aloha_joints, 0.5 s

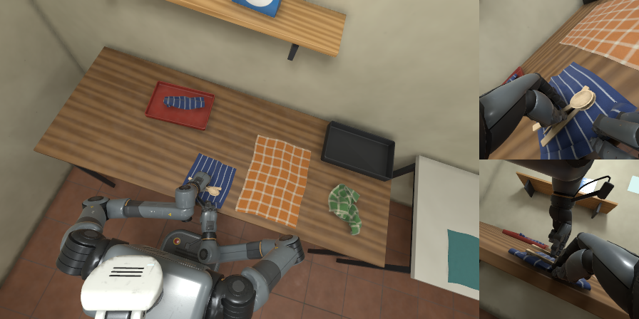R joints 46 44 -122 113 -63 -92 142, 352 -17 22, 65 39 -65, 70 2 72, 0, tips 15 38 125, 24 50 125, 6 50 125, -14 42 56. L joints 20 33 -63 125 -2 -85 66, 433 10 43, 0 -1 -100, -99 14 -1, 6, tips 16 -33 124, 24 -55 126, 6 -56 125, -13 -41 59. Torso joints 705. Base. Camera 201 -104 1146, 35 0 -94, 30 -95 11
[0.345, 0.572, -1.093, 2.181, -0.028, -1.492, 1.155, 0.06, 0.016, -0.033, 0.124, 0.024, -0.055, 0.126, 0.006, -0.056, 0.125, -0.013, -0.041, 0.059, 0.795, 0.771, -2.134, 1.973, -1.093, -1.604, 2.475, 0.00, 0.015, 0.038, 0.125, 0.024, 0.050, 0.125, 0.006, 0.050, 0.125, -0.014, 0.042, 0.056, 0.705, 0.000, 0.000, 0.000]

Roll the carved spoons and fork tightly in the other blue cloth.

[0.324, 0.533, -1.108, 2.157, -0.090, -1.544, 1.226, 0.00, 0.017, -0.043, 0.122, 0.023, -0.049, 0.124, 0.006, -0.052, 0.124, -0.013, -0.041, 0.059, 0.795, 0.771, -2.134, 1.973, -1.093, -1.603, 2.475, 0.00, 0.017, 0.051, 0.121, 0.023, 0.044, 0.123, 0.006, 0.046, 0.122, -0.013, 0.042, 0.057, 0.705, 0.000, 0.000, 0.000]
